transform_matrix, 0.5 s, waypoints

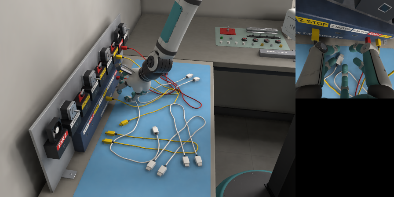R 685 -234 47, 45 -50 -74, -86 -46 -21, 49, tips 0 -32 146, 30 -10 147, 19 26 147, -19 27 146, -31 -10 147. Camera 723 708 688, -10 -80 -59, -99 14 -1
matrix: 0.240 -0.862 0.446 0.685 -0.735 -0.462 -0.496 -0.234 0.634 -0.208 -0.745 0.047; gripper: 0.049; thumb: 0.000 -0.032 0.146; index: 0.030 -0.010 0.147; middle: 0.019 0.026 0.147; ring: -0.019 0.027 0.146; little: -0.031 -0.010 0.147

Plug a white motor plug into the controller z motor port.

matrix: 0.228 -0.871 0.436 0.683 -0.734 -0.448 -0.511 -0.234 0.640 -0.203 -0.741 0.028; thumb: 0.000 -0.032 0.147; index: 0.031 -0.010 0.147
